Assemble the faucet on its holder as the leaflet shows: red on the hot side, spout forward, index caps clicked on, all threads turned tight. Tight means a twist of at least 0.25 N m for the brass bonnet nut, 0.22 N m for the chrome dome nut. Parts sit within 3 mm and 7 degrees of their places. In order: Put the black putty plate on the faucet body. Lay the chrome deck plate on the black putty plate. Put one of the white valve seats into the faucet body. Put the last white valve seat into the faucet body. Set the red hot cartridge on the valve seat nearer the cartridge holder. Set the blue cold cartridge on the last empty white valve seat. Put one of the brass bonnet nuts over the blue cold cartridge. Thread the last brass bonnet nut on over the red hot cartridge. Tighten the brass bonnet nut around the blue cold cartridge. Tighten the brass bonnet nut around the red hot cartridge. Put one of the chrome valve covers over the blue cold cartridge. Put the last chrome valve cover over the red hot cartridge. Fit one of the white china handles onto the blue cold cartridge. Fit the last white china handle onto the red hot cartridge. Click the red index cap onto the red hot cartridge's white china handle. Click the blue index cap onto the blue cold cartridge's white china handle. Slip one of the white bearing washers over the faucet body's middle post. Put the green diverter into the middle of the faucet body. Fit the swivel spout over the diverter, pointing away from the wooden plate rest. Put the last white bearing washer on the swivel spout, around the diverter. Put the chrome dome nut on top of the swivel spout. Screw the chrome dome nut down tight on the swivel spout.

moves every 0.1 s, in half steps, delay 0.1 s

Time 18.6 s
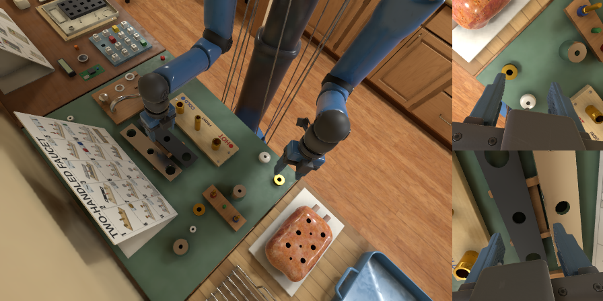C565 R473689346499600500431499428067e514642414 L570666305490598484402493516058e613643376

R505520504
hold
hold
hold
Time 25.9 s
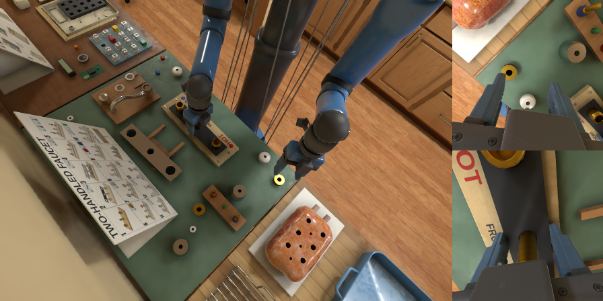C565 R501700359500600500428500430057e512636438 L570666305490598484402493516058e613643376

hold
hold
R500500500500500500512
hold
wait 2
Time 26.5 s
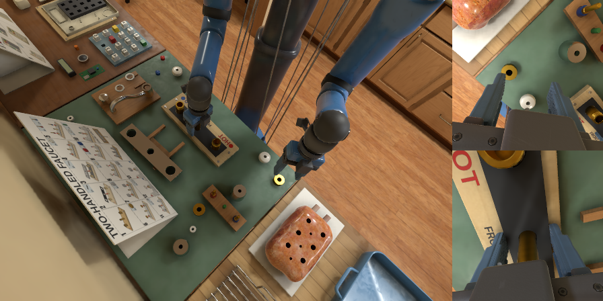C565 R501701359500600500428500430057e512636438 L570666305490598484402493516058e613643376

hold
hold
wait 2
R500486500
R499470502
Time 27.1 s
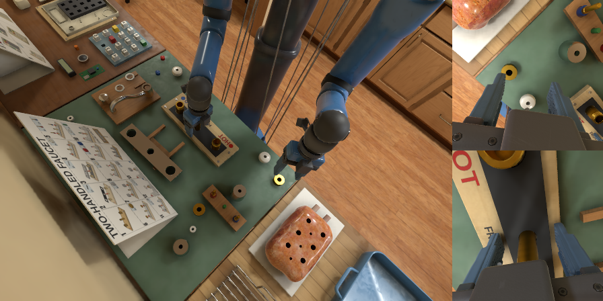C565 R501701359500600500428500430069e512636438 L570666305490598484402493516058e613643376

R494464505500496500500
R486464504500488500496
R467472505500476500500
R449484504502470501500
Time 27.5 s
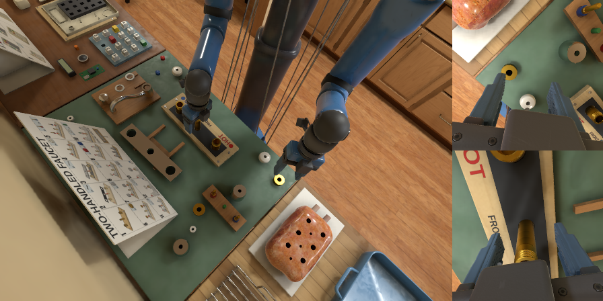C565 R499693360500600499433500425069e516636438 L570666305490598484402493516058e613643376

R437492486502478501500
R431492464500490500500
R423492441500502500500
R418492424501510502500
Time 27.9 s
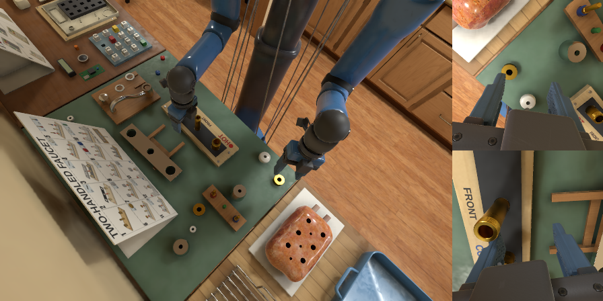C565 R485691355501600500444500417065e518640424 L570666305490598484402493516058e613643376

R415490417501514502500
R418490422500512500500
R433494437500510500500
R451500455499508502500
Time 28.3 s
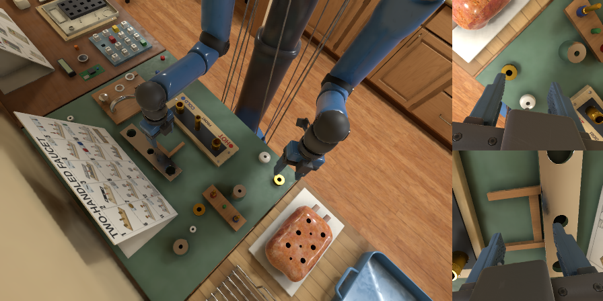C565 R467689338501600500436501423065e507643403 L570666305490598484402493516058e613643376

R472510473499506502500
R489516488
R497512497
hold
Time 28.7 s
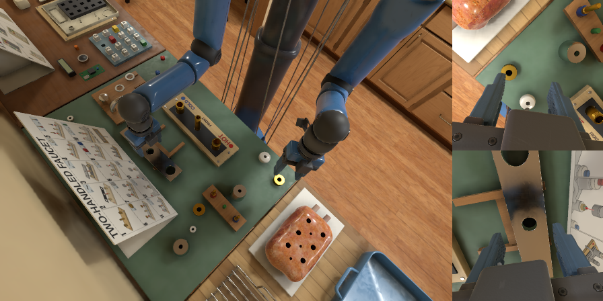C565 R461692332500600500434501425065e505643398 L570666305490598484402493516058e613643376

hold
R500510500
R501524498
R501536498
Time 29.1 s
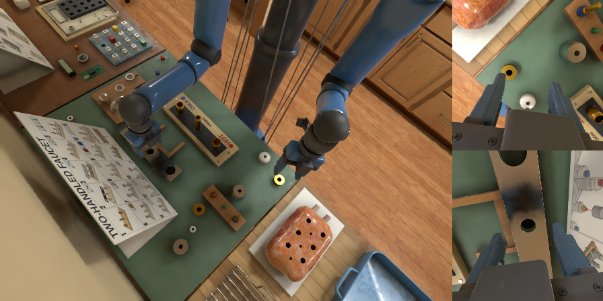C565 R461694332500600500434500425065e505643399 L570666305490598484402493516058e613643376

R500542500
R500536500498502499500
R500522500
R500510500
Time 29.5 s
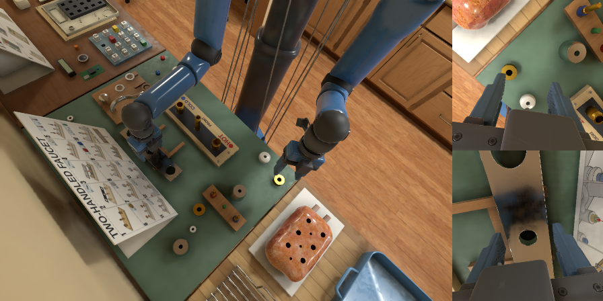C565 R461702332501600500433500426065e505643399 L570666305490598484402493516058e613643376

hold
hold
R500500500500500500479
hold
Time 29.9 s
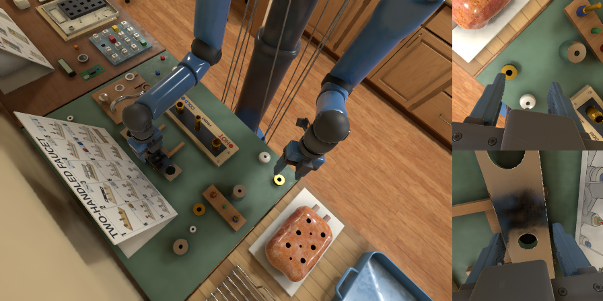C565 R461702332500600500433500426065e505643399 L570666305490598484402493516058e613643376

hold
hold
hold
hold
R500484500
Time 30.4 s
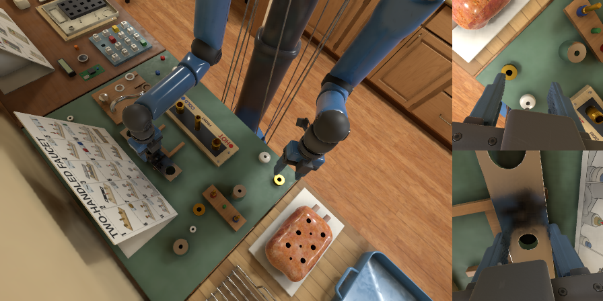C565 R461703332501600500433500426056e505643399 L570666305490598484402493516058e613643376

R500470500
R505460504
R512452508
R530452517500502500500
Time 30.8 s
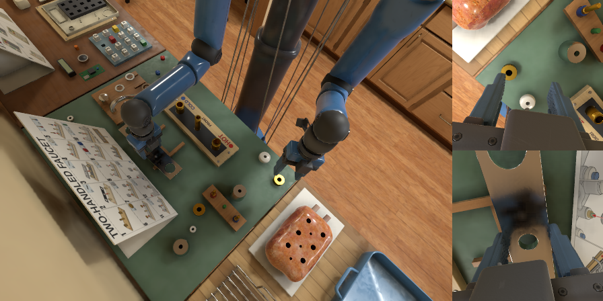C565 R462695333500600499433500426056e506643400 L570666305490598484402493516058e613643376

R552458529500504500500
R572454539500504500500
R583448545500506500500
R581450544501506498500
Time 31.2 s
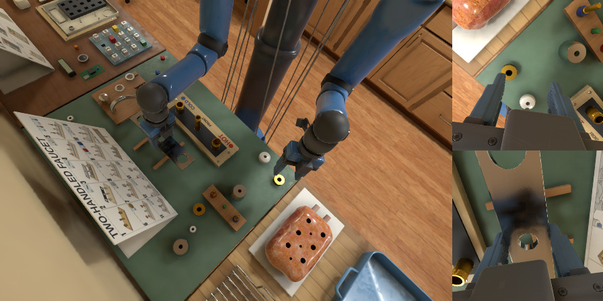C565 R476684341500600499430499428056e512643411 L570666305490598484402493516058e613643376

R572456539499506498500
R550468529
R532480518501502498500
R519488507
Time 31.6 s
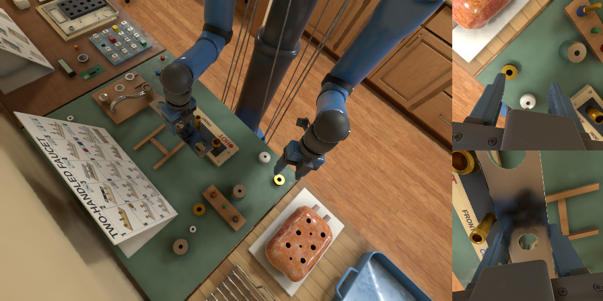C565 R488677347500600499428499431056e513641420 L570666305490598484402493516058e613643376

R511494505
R505496504
hold
hold
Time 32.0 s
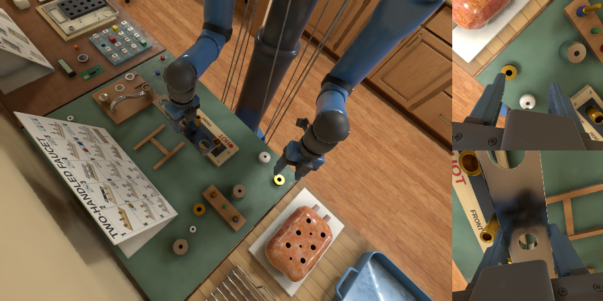C565 R490677348501600499428500431056e513641421 L570666305490598484402493516058e613643376

hold
hold
R513498512
R526498524
R539500538
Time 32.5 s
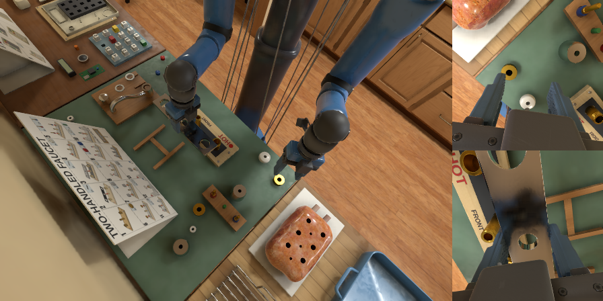C565 R492677350501600499428500431056e514640425 L570666305490598484402493516058e613643376

R546502544
R539510538
R528518527
R513520512
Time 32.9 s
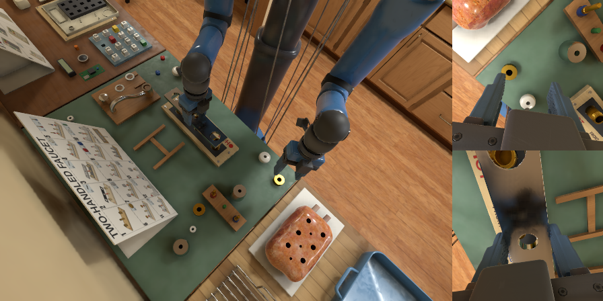C565 R500679358500600499428500431056e513637436 L570666305490598484402493516058e613643376

R503518503
hold
hold
hold
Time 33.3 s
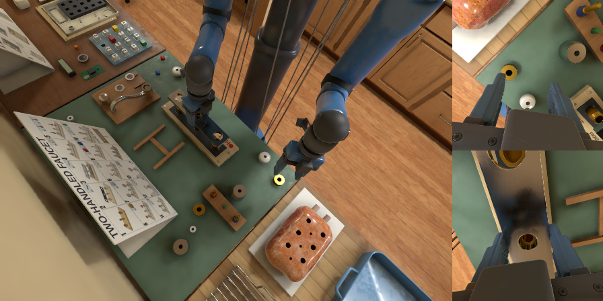C565 R501682359501600499428500431056e512636438 L570666305490598484402493516058e613643376

hold
hold
R500512500
R500524500
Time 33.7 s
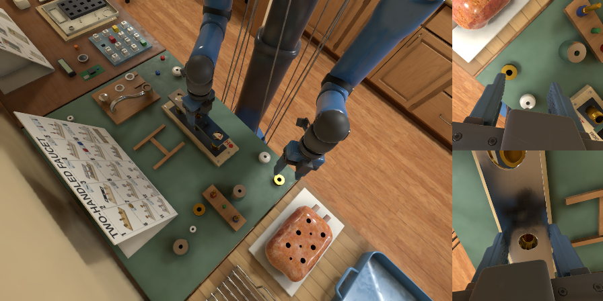C565 R501682359501600499428500431056e513636438 L570666305490598484402493516058e613643376

R500530500
R500530500
R500526500
R500516500
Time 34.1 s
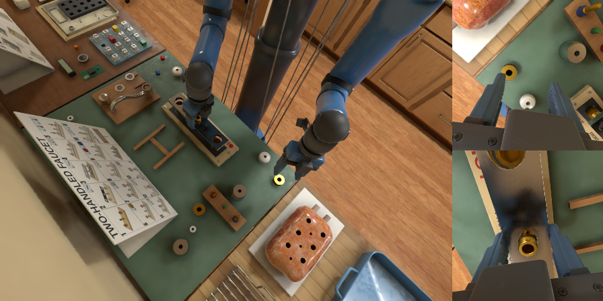C565 R501689359501600499428500431056e513636438 L570666305490598484402493516058e613643376

R502506501
hold
hold
hold
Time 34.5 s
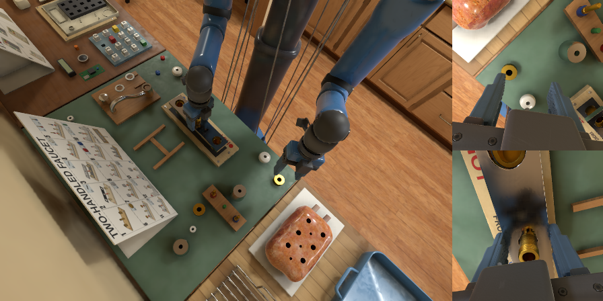C565 R501691359501600499428500431056e512636439 L570666305490598484402493516058e613643376

R500508500
R500520500
R500530500
R500534500
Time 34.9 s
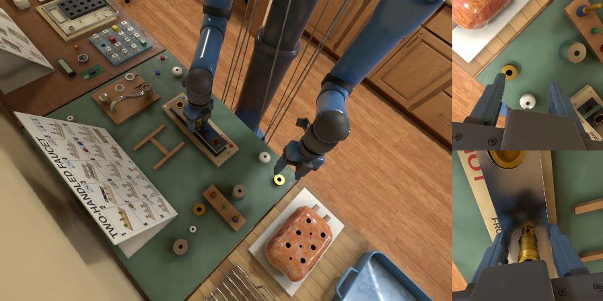C565 R501695359501600499428500431056e513636438 L570666305490598484402493516058e613643376

R500528500
R500516500
hold
hold
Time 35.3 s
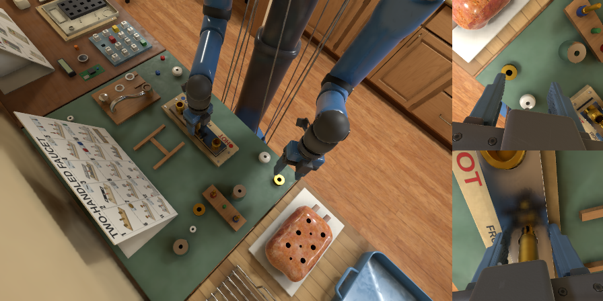C565 R501700359501600499428500431056e512636438 L570666305490598484402493516058e613643376

R500498500
hold
R500500500500500500514
hold
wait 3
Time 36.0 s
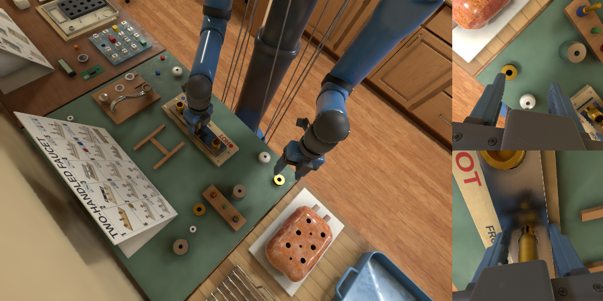C565 R501700359501600499428500431068e512636438 L570666305490598484402493516058e613643376

hold
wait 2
R499484502
R500468500500502500500
R503460490500506500500
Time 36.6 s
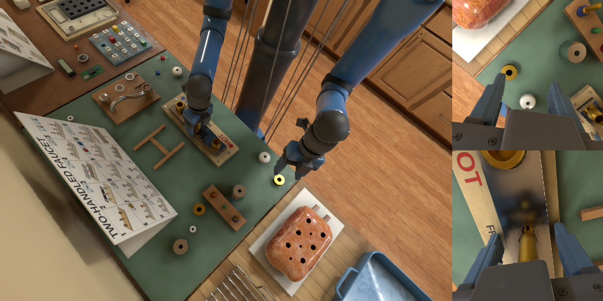C565 R501698359501600499428500431070e513636439 L570666305490598484402493516058e613643376

R507458475501512498500
R511460447503524497500
R514468417503534497468
R510478393503536497500
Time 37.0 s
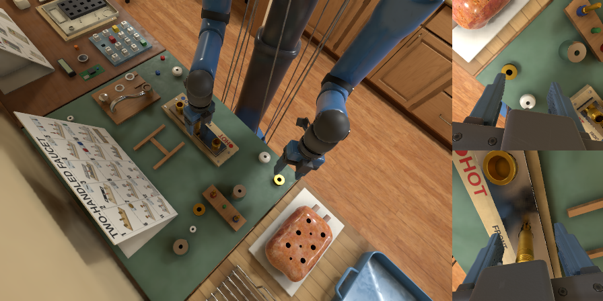C565 R503689351502600500419501441070e509640427 L570666305490598484402493516058e613643376

R503486380502536499500
R494496377502532501500
R487502378502526501500
R485508377499524502500
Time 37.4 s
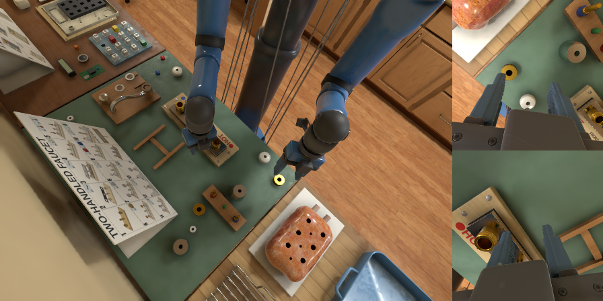C565 R503687324503600501407503464038e507643399 L570666305490598484402493516058e613643376

R487510378499526504500
R491512379499528504500
R495512378498530501500
R500510377498530501500
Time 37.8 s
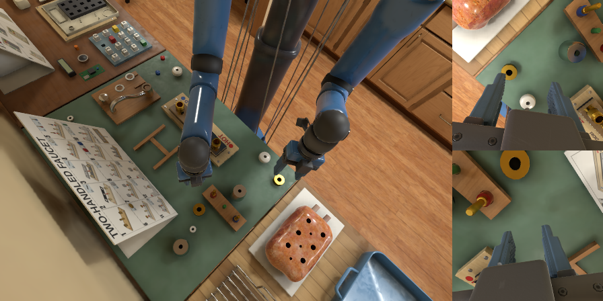C565 R500690297501600501401501484038e505639373 L570666305490598484402493516058e613643376

R503510380498530501500
R506514393498528501500
R506518414498522501500
R503520447498514501500
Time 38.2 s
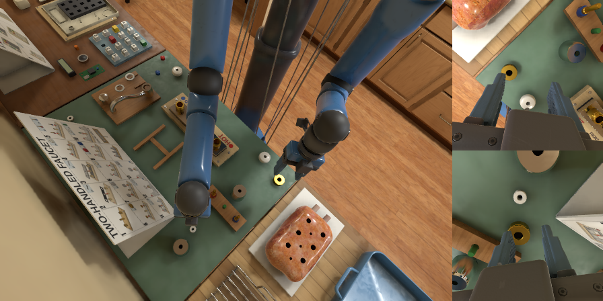C565 R501692273500600501400500506038e505627350 L570666305490598484402493516058e613643376

R501522475498508501500
R500516492
hold
hold
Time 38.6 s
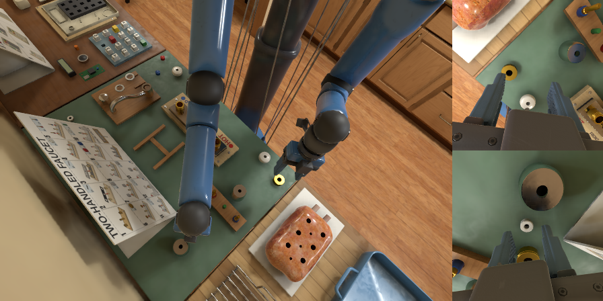C565 R501696267499600500401499511038e505624346 L570666305490598484402493516058e613643376

hold
hold
hold
R502520501
R504536501
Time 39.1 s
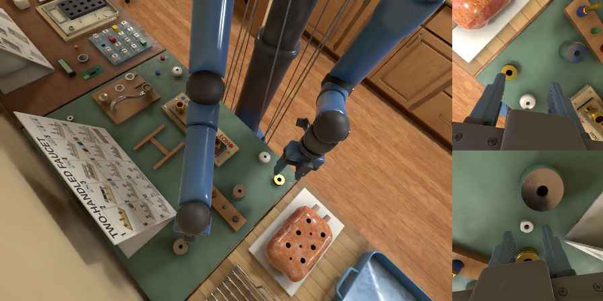C565 R502697267499600500401500511038e505624346 L570666305490598484402493516058e613643376

R502538501
R500532500
R500518500
hold
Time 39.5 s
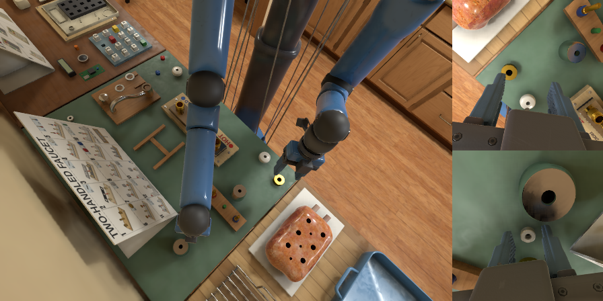C565 R502705267499600500401499511038e505622344 L570666305490598484402493516058e613643376

hold
R499500502500500500472
hold
hold
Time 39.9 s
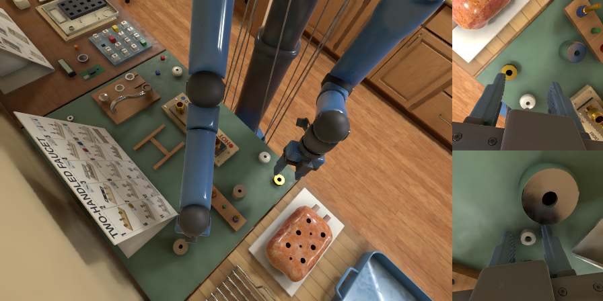C565 R502705267499600500401500511037e505622344 L570666305490598484402493516058e613643376

hold
hold
hold
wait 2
R501486502
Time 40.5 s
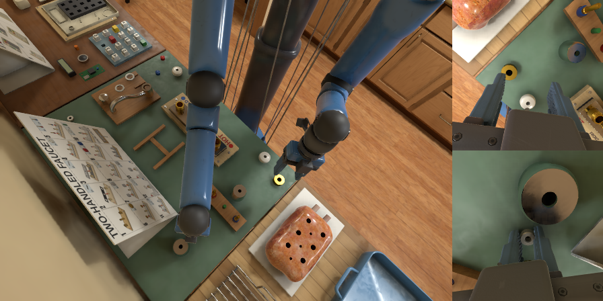C565 R502705267499600500401500511019e505622344 L570666305490598484402493516058e613643376

R502472509
R504464528
R507460554
R514460583
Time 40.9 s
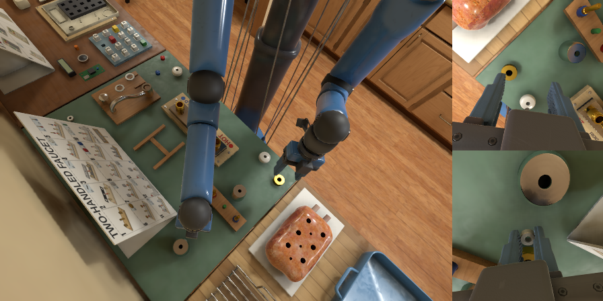C565 R503697273499600499401500511019e506629353 L570666305490598484402493516058e613643376

R516464602500502500500
R519470614
R523472617
R525474617
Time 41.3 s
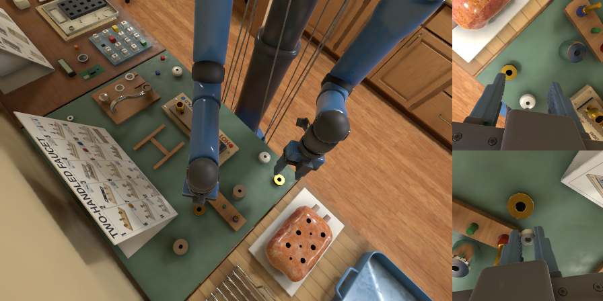C565 R507690297499600498401500512019e507640377 L570666305490598484402493516058e613643376

R529476617
R531478617
R533476616
R531476609
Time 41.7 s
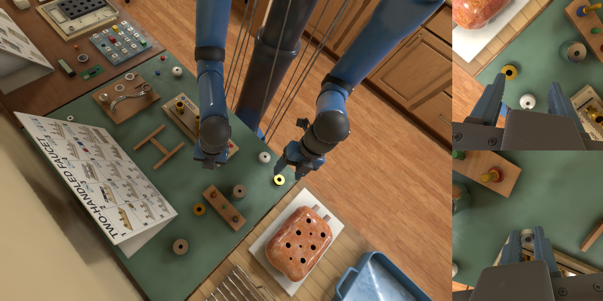C565 R513684322499600499401499512019e507643401 L570666305490598484402493516058e613643376

R528480599502498499500
R520488574
R513498549
R509504527
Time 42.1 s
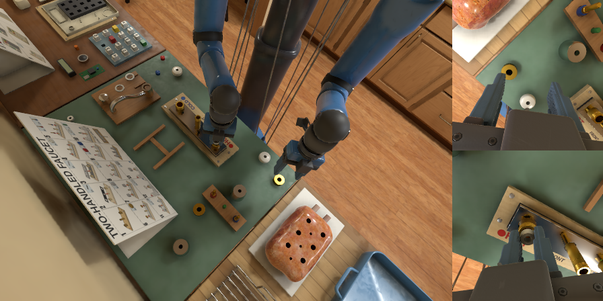C565 R518681339500600499401500511019e505642416 L570666305490598484402493516058e613643376

R505506512
R501506504
R499504502
R500502500
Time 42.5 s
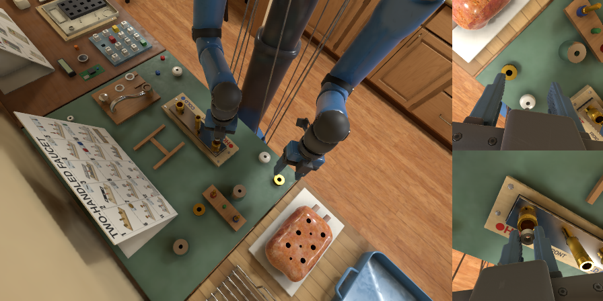C565 R518683341500600500401500511019e504642417 L570666305490598484402493516058e613643376

hold
hold
R502510501
R501522502
R499526502
